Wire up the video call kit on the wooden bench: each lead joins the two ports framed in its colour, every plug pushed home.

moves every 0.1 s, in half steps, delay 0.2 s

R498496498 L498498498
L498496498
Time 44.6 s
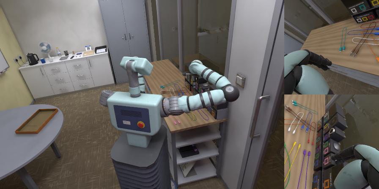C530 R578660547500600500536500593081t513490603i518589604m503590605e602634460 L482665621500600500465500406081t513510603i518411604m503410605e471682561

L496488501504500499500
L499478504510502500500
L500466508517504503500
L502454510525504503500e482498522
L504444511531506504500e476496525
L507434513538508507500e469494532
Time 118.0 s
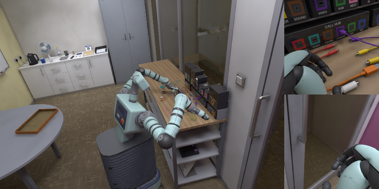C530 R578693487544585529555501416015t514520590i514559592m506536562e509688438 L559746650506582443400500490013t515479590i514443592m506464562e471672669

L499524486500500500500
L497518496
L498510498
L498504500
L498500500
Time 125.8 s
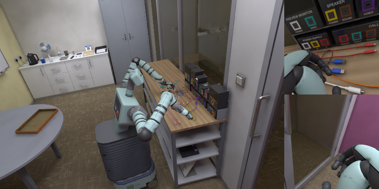C530 R555693493548585521540500408015t514520590i514559592m506536562e479688456 L547730657528591468424500435014t514479591i514442592m505463562e463650686

B503539470
B502527479
B501514489
hold
hold
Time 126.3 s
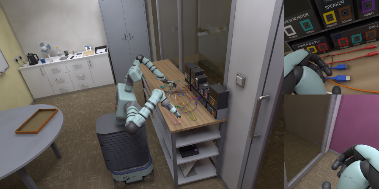C530 R538692501551585514527500404015t514520590i514559592m506536562e458688473 L553731664523590464416500446014t514479591i514442592m505463562e473650703

hold
hold
hold
hold
hold
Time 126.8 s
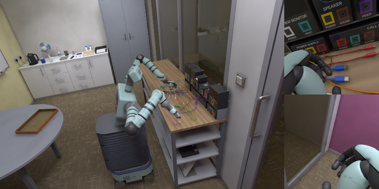C530 R538693499550585515527501404015t514520590i514559592m506536562e457688474 L553730663523591465416500446014t514479591i514442592m505463562e473650704

hold
L495500497498504500500t500503500i499496500
L495504493496510501500t499509500i498491500e505518515
L494508491496512499500t499513503i499486503e506524521
L492510489494514499500t499516508i499484509e504524522
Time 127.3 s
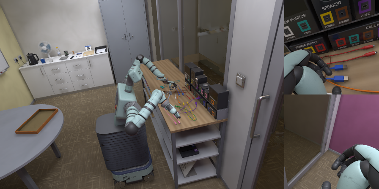C530 R538693499550585515527501404015t514520590i514559592m506536562e457688474 L552731663522590463414500448017t514481591i514440592m505463562e473650704

L492510487494516501500t500515512i500485512e504524520
L492510487494516501500t501511510i500491509e506524519
L493510487494516501500e507524517
L493510487494516501500t499502502e508522513
L492512487494516501500e508522511
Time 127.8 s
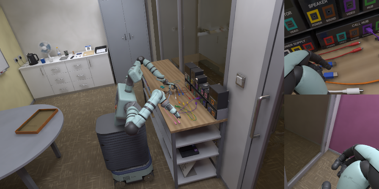C530 R539693499550585515527501404015t514520590i514559592m506536562e457689474 L551734659516588456408497461049t514502603i513418605m505463562e474656710

L493510487492516501500e506520511
L493510487492516501500e508518509
L493508487494516501500e509514504
L492510487494516503500e511514502
L492512487494514503500e512514500
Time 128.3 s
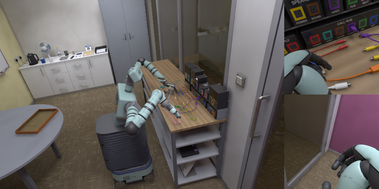C530 R539693499550585515527501404015t514520590i514559592m506536562e457689474 L549738655507586449403493476049t512503605i513419605m505463562e475661714

L493512487494514503500e512508498
L493510487494516503500e513506495
L492510487494516503500e513504493
L492510487494516501500e515504491
L493512487496514501500e515512495
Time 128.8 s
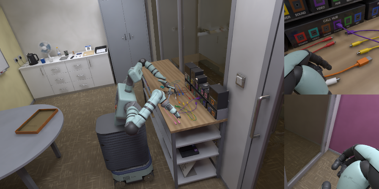C530 R539693499550585515527501404015t514520590i514559592m506536562e457688474 L548742651496583445401489491049t512503605i513419605m505463562e477664714

L493512487496514503500e514520501
L492514489496512503500e515524503
L494516491496508501500e513524506
L495520495e514522501
L497522496e516518497
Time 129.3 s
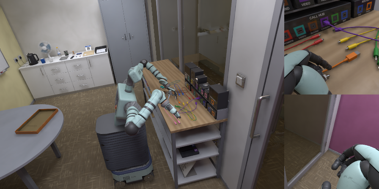C530 R539693499550585515527501404015t514520590i514559592m506536562e457689474 L546746648488581443401487504049t512503605i513419605m505463562e480667713

L504514499
L513504502
L515500503500500500500
L514498508
L514498518i499498500
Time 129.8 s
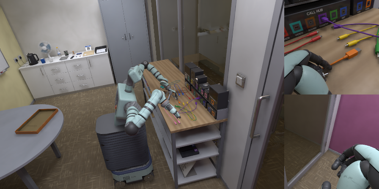C530 R538693499550585515527501404015t514520590i514559592m506536562e457689474 L548750647487581442401487505049t512503605i513420606m505463562e483672714

L513498528
L514498530
L511498528
L509496525i499499499
L505496517
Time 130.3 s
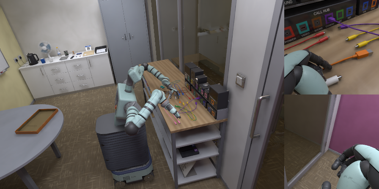C530 R538693499550585515527501404015t514520590i514559592m506536562e457689474 L553750653487581442401487505050t512503605i513418606m505463562e482678718

hold
Li499500500
L498498500
hold
Lt501499499i500502498
Lt500495495i500505495
L500496498500500498500t500495494i500505494
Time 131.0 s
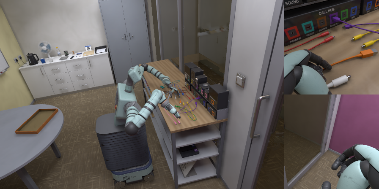C530 R538693499550585515527501404015t514520590i514559592m506536562e457689474 L554750656487581442401487505050t512503605i513418605m505463562e480681720

Lt500496494i500504494
L498496498500500498500t500496494i500504494
L498498498t500496493i500504494
L498500498499500496500t500495494i500504494
Lt500496495i500504496
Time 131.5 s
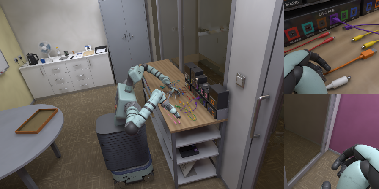C530 R538693499550585515527501404015t514520590i514559592m506536562e457689474 L554750656488581442401488505039t513496598i513426597m505463562e481681720

L498500498501498496500t500495497i500504498
L498500498t500496499i500504500
L498500498499500496500t501495500i501505500
L498502498499500496500t501495500i501505500
L498502498499500496500i501505500
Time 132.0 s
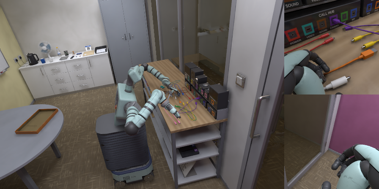C530 R538693499550585515527501404015t514520590i514559592m506536562e457689474 L555750655491581442400491504028t513489591i513433591m505463562e481680720

L499502496499500496500i500505500
L497502496499500496500t500498500i500505500
L497502496501498496500i500505500
L497504496501498496500t500498500i501505500
L500504498499500496500t501496500i501505500
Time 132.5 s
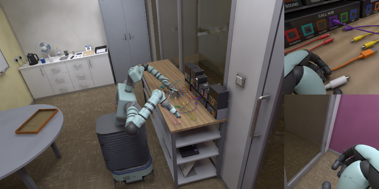C530 R538693499550585515527501404015t514520590i514559592m506536562e457689474 L555752655494581442400495504019t514483591i514441592m505463562e481680719

L499504496499500496500t501496500i501505500
L497506496499500496500t500496500i500505500e518470466
Re504496501 L497504496501500496500t500496500i500505500
L496500499t500496500i500505500
Lt500496500i500505500
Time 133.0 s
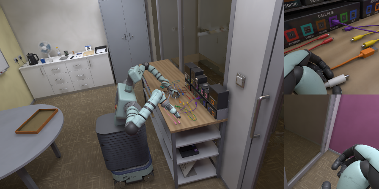C530 R539693500550585515527500404015t514520590i514559592m506536562e457688474 L555754654497581442400499504010t514479591i515448592m505463562e484674714

Lt500496500i501505500
Lt500500499i501505500
Lt501493496i502508495m500500499
Lt502484491i503515488m500500497
Lt503480489i504516486
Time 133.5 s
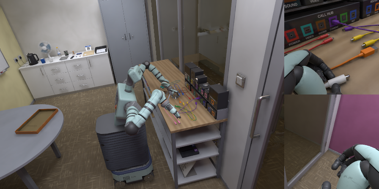C530 R538693499550585515527501404015t514520590i514559592m506536562e457688474 L555754654498581442400500504004t515475591i516454593m505463562e486671711

L498496498t502484492i502513490m500500497
L496488499t501489495i502509494m500500497
L496480499t501491495i502508494
L497468505m500500497e475534541
L497458515e465542551
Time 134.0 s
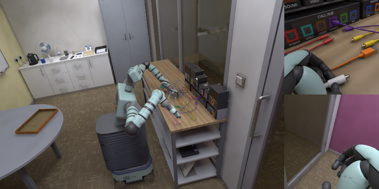C530 R539693499550585515527501404015t514520590i514559592m506536562e457688474 L556754654498582442400500504002t515473590i516455592m505463559e485671711

L495452519t501490495i502510493m500500498e469530539
L495452515i502509494m500500498
L495470507t501491496m500500498
Lm500500498
Lm500499498
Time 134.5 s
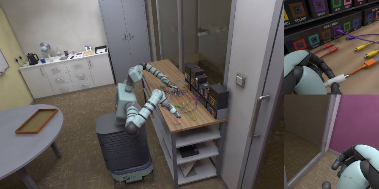C530 R538693500550585515527501404015t514520590i514559592m506536562e457689474 L555743657498582442400500503002t515473590i516454591m505463555e477677721

hold
L498492500498498500500
L498468500500490500500
L499444504501478504500
L504438522502464512500e484456489
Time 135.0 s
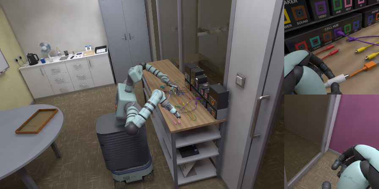C530 R539693500550585515527501404015t514520590i514559592m506536562e457689474 L555741658498581442400499503003t515473590i516454591m505462552e476677722

L512446542503452516500t501490495i502510493
L522468561501448518500
L526488572500446520500t502488494i503512492e503496495
L529498576501444516500t502485493i503514490e507500495
L526498574502444512500t502483491i503516488e514498489
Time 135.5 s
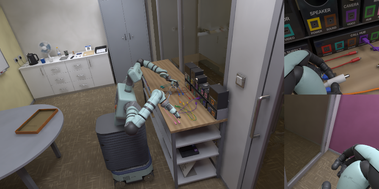C530 R538693499551585515527501404015t514520590i514559592m506536562e457688474 L559728666509582444406489468003t515473590i516454591m505462552e472666719

L524496571504444509500t502481489i504517486e517502491
L523498569503444506500t503479487i505519484
L523500567504442501500
L525498567508442499500t503477486i505521483
L524498565511442494500e531506480
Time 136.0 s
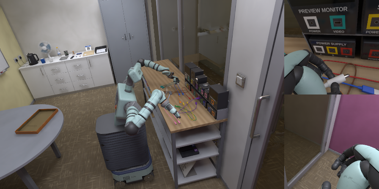C530 R538693499550585515527501404015t514520590i514559592m506536562e457689474 L567728687528585454437480425002t515473590i516454591m505462552e474666718

L524500563513442492500e536510477
L522508561515444491500
L521520555517446491500
L519552537515452495500
L518578519514460499500
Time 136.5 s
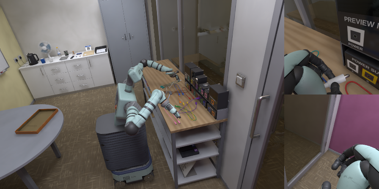C530 R538693500550585515527501404015t514520590i514559592m506536562e457689474 L575729705550585484485490402002t515472590i516454592m505462552e482666712

L523574512511472502500
L528554507504484501500
L523530504502494500500
L515512503
L507504503t503479487i505520484
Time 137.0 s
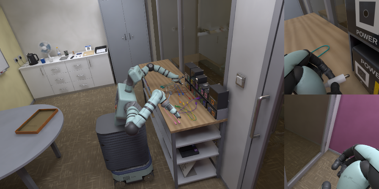C530 R539693499550585515527501404015t514520590i514559592m506536562e457689474 L581744712553585509517500401002t515472590i516454592m505462552e497677700

Lt503483490i504517487
Lt502487493i503514491m500500499
Lt502489495i503512493
hold
Lm500500501
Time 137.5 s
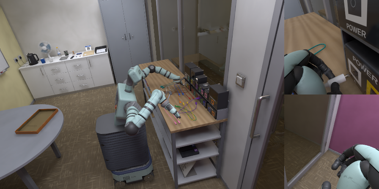C530 R538693499550585515527501404015t514520590i514559592m506536562e457689474 L585747713553584510518501402002t515473590i516454592m505462552e499679698

hold
L496494503
hold
hold
hold
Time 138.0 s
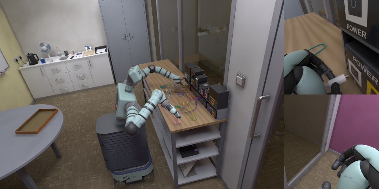C530 R538693499550585515527501404015t514520590i514559592m506536562e457689474 L585747713553584510518501402002t515473591i516455592m505462552e499679698

L502496502498500502500
L509496504497500505500
L509498504
L505498503
L504496501
L504496501
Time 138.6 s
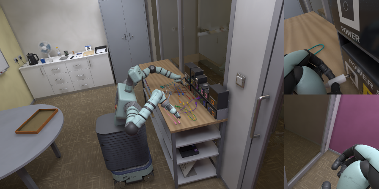C530 R538693499550585515527501404015t514520590i514559592m506536562e457689474 L586747713551586509518500402002t515473591i516455592m505462552e500681697

hold
Lt502487494i503512492
Lt502485492i503514490
Lt503483491i504516488
Lt503479488i505519485
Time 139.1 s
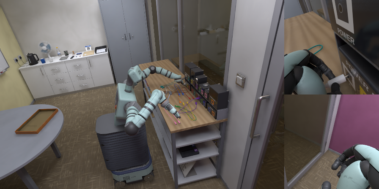C530 R538693499550585515527501404015t514520590i514559592m506536562e457689474 L587747713551586509518500402002t515473591i516455592m505462552e501682697

L502496502502500498500t503477486i505520483
L506496501501500494500t503477485i505521482
L508498499500500492500t504477485
L510498498501500494500
L512496498501500496500
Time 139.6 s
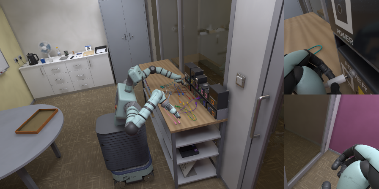C530 R538693499550585515527501404015t514520590i514559592m506536562e457689474 L588747714552585510518500402002t514473590i516455592m505462552e501682697

L516496497
L516496497
L516498499
L516498499
hold
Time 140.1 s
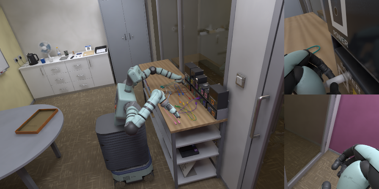C530 R538693500551585515527500404015t514520590i514559592m506536562e458689474 L590746713555583510519500402001t513472590i515454593m505462552e502683695

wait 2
L510498500t504483491i504518487
L506498501t501494497i501507496
L502498502t500501500i500500501
L496496501t501502500i500499500
L492492500t501502501i500499500
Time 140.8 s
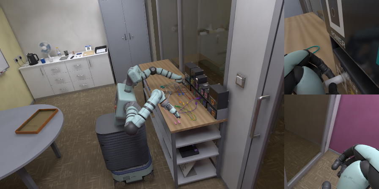C530 R538693499551585515527501404015t514520590i514559592m506536562e458688474 L591746713555583510519500402001t511471589i515453593m505462552e502684695

L488488500t501503500i500499499
L484482499t500506500i499494499m500501501
L481478497t500510500i498487498m500501505
L475474497t500513502i498484499
L467466496t500516506i498484501m500500505
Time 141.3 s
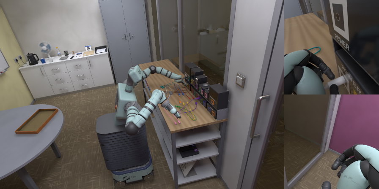C530 R539693499550585515527501404015t514520590i514559592m506536562e457689474 L589745713555583510518500402007t512476589i515450593m505462553e501681697

L460458495500502500500t501516510i499484508m500500505
L456452494498504498500t501515512i500484513m500500504
L454438494495512493500t502510509i500490510m500500503
L456422494492524487500t500504504i500496504
L457410496487532484500t500501501i500500501
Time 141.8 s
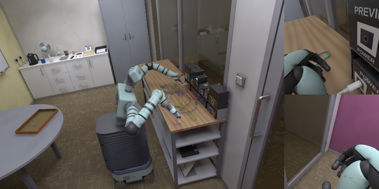C530 R538693499550585515527501404015t514520590i514559592m506536562e457689474 L580735711556582509516499401043t512498600i512423601m505463561e493670702

L458406494483538483500e404494575
L467420486484544481500
L478438480490548478500
L492464469493550475500
L503486461496552476500
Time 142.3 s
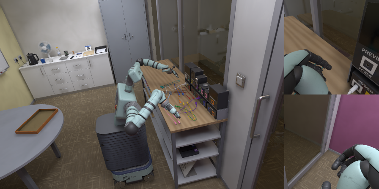C530 R538693499551585515527501404015t514520590i514559592m506536562e457689474 L570713708567572480484488402050t513503604i512418605m505463562e469664720

L508496458500554478500
L508496456504556479500
L508498454509558484500
L507498452514556489500
L510496455520554496500
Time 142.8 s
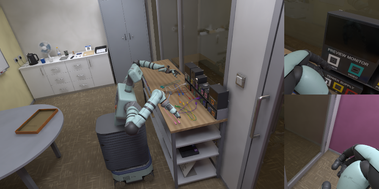C530 R539693500550585515527501404015t514520590i514559592m506536562e457689474 L570708696561558447437495422050t513503604i512418605m505463562e460671728

L510498457525552501500
L511514459527548503500
L507538464526546507500
L508566478522536508500
L506590491516526509500
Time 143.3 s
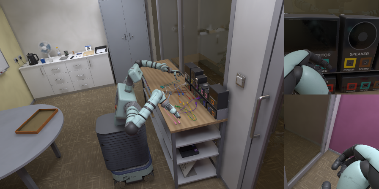C530 R538693499550585515527501404015t514520590i514559592m506536562e457689474 L572710683532569435408507462050t513503604i512418605m505463562e466672725

L506600497510520510500
L504596501508516509500
L504576501507510505500
L502550502505506503500
L498524500502504502500
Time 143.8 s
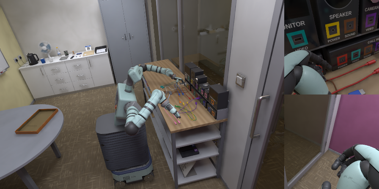C530 R538693500550585515527501404015t514520590i514559592m506536562e457689474 L574734680509580441401502488050t513503604i512418605m505463562e477685724

hold
hold
L498496500
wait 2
L510500488501500496500
L522506476502502489500
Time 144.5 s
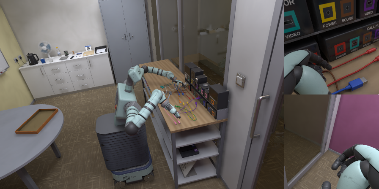C530 R538693499550585515527501404015t514520590i514559592m506536562e457689474 L575742681505581442400500491050t513503604i512418605m505463562e480689723

L529510468501502486500
L530514466501502484500
L522518476502502487500
L510522486
L497518493499500496500
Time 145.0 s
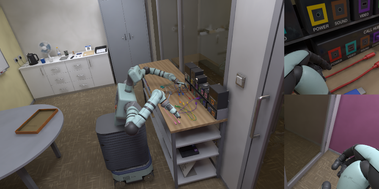C530 R539693499550585515527501404015t514520590i514559592m506536562e457689474 L581744674512581443401510493050t513503604i512418605m505463562e485692720

L487512498
L478506500
L471500499
L475494499
L482490499500500502500
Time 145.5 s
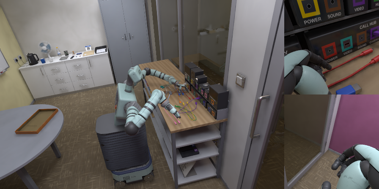C530 R538693500550585515527501404015t514520590i514559592m506536562e457689474 L581749672515581443401513493050t513503604i512418605m505463562e485694720

L490488500500500510500
L498486498499500516500
L499490496499500516500
L498494498499500514500
hold
